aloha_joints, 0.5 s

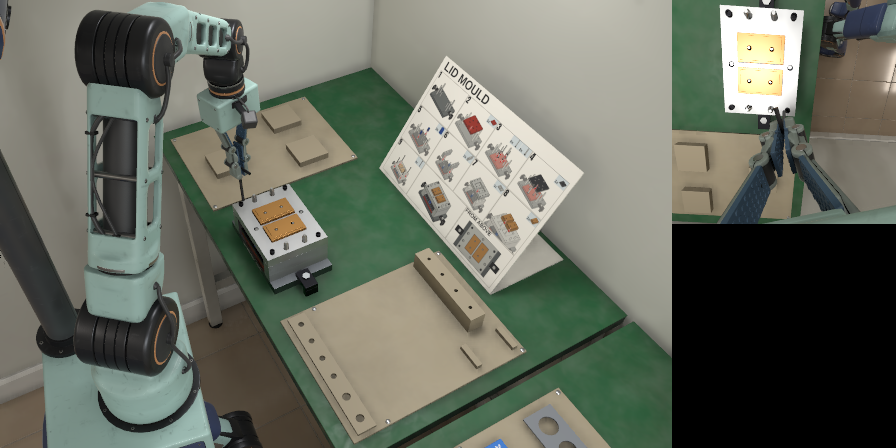R joints -59 22 2 102 -2 57 -57, 267 408 181, 1 -2 -100, -88 -48 0, 4. Torso joints 337. Base. Camera 115 -566 1059, 23 64 -73, 94 -33 1
[-1.023, 0.379, 0.039, 1.781, -0.039, 0.992, -0.987, 0.03, 0.337, 0.000, 0.000, 0.000]

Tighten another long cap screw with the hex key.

[-0.868, 0.387, 0.250, 1.786, -0.127, 0.984, -2.056, 0.00, 0.337, 0.000, 0.000, 0.000]
